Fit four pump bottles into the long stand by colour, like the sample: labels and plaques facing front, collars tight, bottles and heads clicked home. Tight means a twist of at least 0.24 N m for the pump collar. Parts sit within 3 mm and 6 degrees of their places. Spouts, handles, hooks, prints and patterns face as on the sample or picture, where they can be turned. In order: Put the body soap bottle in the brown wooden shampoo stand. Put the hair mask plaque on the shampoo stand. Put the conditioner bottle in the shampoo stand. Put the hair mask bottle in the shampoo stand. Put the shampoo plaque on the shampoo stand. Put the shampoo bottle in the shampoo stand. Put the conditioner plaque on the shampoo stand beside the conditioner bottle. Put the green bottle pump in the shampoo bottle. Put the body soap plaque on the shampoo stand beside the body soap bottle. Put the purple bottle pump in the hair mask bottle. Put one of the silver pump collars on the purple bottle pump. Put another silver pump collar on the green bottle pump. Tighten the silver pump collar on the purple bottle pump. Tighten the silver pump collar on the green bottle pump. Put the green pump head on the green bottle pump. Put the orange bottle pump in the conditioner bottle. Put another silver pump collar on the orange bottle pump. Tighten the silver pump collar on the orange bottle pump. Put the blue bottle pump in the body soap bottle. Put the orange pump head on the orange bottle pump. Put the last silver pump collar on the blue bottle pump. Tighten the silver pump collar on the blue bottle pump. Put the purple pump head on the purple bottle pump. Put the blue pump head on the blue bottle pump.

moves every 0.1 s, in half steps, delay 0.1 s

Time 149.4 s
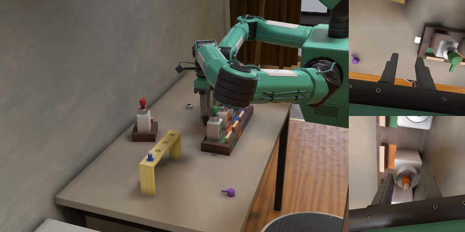C525 R542686662500600500400500506048e577626748 L524665614501600501537499593030e537607522

R503500499500494500500
R502500501500472500500
R502500501500444500500
R502500501502414501500
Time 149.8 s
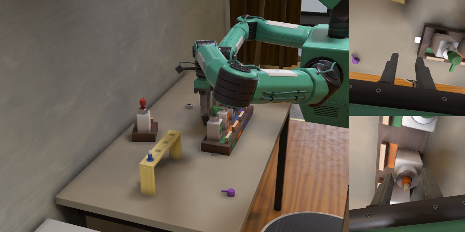C525 R542686662500600500400500493048e577626748 L524665614501600501537499593030e537607522

R503502499502396501500
R503502499500388500500
R504502502500386500500
R502500501500388500500e500498500
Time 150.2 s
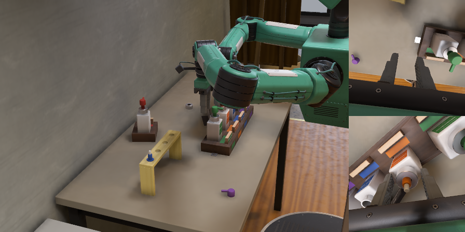C525 R542686662499600500432500426048e577627748 L524665614501600501537499593030e537607522

R502500501500386500500
R502500501500386500500
R504502502500384500500
R503502499500384500500
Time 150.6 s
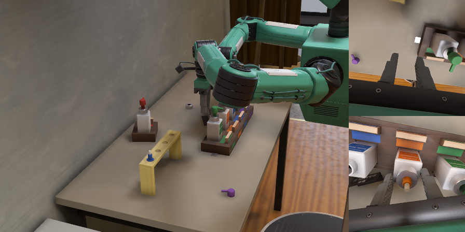C525 R542686662499600500509500400048e577627748 L524665614501600501537499593030e537606522

R503502499500386500500
R503500499500386500500
R502500501500386500500
R502500501500386500500
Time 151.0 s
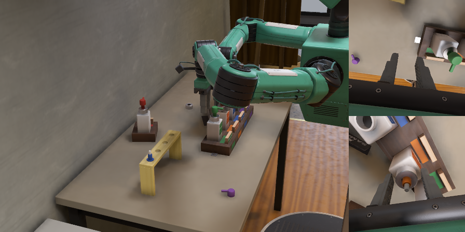C525 R542686662499600500586501448048e577629748 L524665614501600501537499593030e537606522

R502502501500386500500
R502502501500386500500
R502502501500386500500
R502500501500386500500e499496497
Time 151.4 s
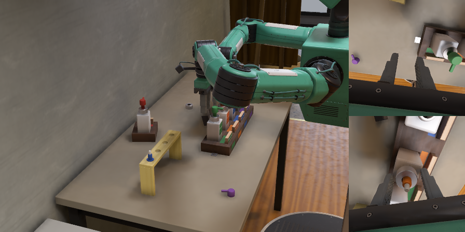C525 R542686662499600500596501529048e577630748 L524665614501600501537499593030e537606522

R503500499500386500500
R503500499500386500500
R504502500500388500500
R504502502500402500500
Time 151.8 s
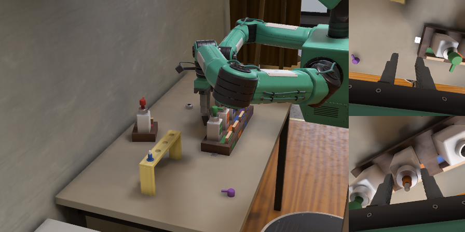C525 R542686662499600500543500590048e577630748 L524665614501600501537499593030e537607522

R502502501500426500500
R502500501500458500500
hold
hold
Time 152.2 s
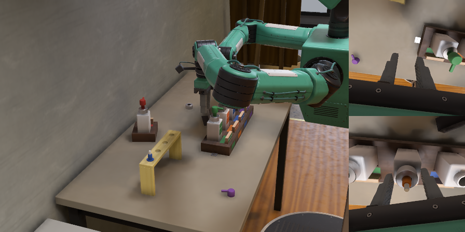C525 R542686662500600500510500600048e577630748 L524665614501600501537499593030e537607522

R502502501500500500477
hold
hold
hold
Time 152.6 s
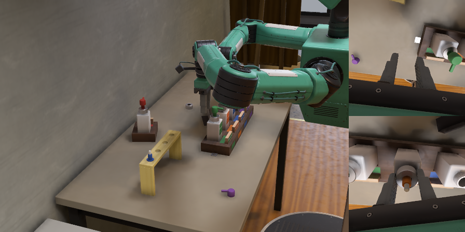C525 R542686662500600500509500600034e577630748 L524665614501600501537499593030e537607522

R502502501500506500500
R502502501500528500500
R502502501500556500500
R502502501500586500500
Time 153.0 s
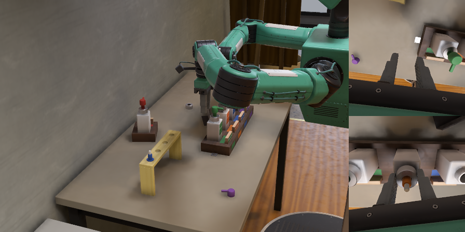C525 R542686662500600500529500596034e577630748 L524665614501600501537499593030e537607522

R502504501500604500500
R502504501500612500500
R504504502500614500500
R504504502500614500500
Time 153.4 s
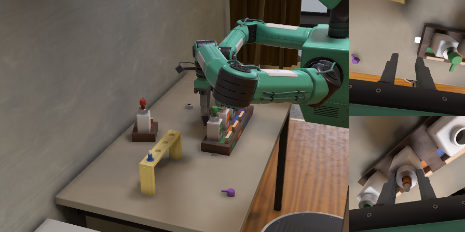C525 R542686662500600500584501555034e577630748 L524665614501600501537499593030e537607522

R504504502500614500500
R504504502500616500500
R504504502500614500500e499492497
R504504502500614500500
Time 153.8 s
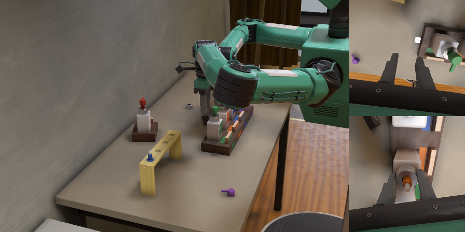C525 R542686662499600500597501475034e577630748 L524665614501600501537499593030e537607522

R504504502500614500500
R504504502500616500500
R504504502500616500500
R504504500500614500500
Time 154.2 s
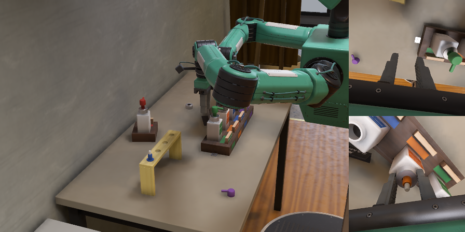C525 R542686662499600500547500412034e577628748 L524665614501600501537499593030e537607522

R504504500499614502500
R504504500499614502500
R504504500500616500500
R504504500498614499500
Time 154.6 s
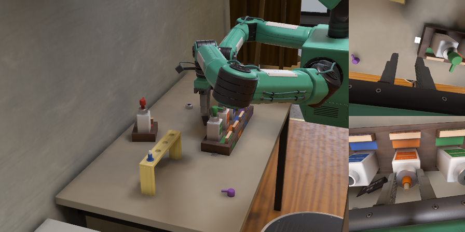C525 R542686662499600501457500410034e577627748 L524665614501600501537499593030e537607522

R504504500497614501500
R504504500499614502500
R504504500499610502500
R504504500499596502500
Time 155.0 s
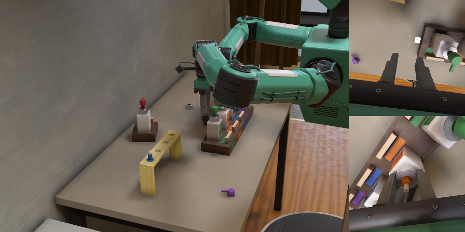C525 R542686662499600501408500461034e577627748 L524665614501600501537499593030e537607522

R503504499499576502500
R503504499499544502500
hold
hold
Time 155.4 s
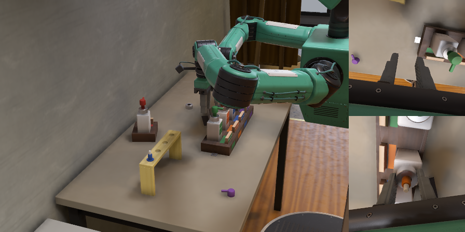C525 R542686662500600500400500506034e577627748 L524665614501600501537499593030e537607522

hold
R503502499499500502514 L496500495
L489502487
L478502474
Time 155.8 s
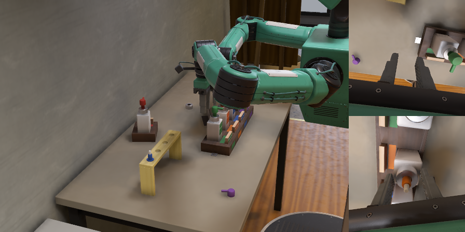C525 R542686662500600500400500507048e577627748 L523665613501600501537499593030e537607521

R503500499500494500500 L467504464
R502500501500474500500 L452506451
R502500501500448500500 L439508440500500500505e525524466
R502502501500418500500 L433510434e526520469
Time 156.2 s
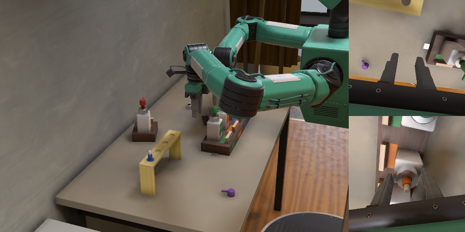C525 R542686662500600500401500488048e577627748 L512666603501600501537498593032e542613514

R503502499502396501500 L431512431
R502502501502388501500 L431514431
R502500501500386500500 L431516431
R502500501500384500500 L429518430
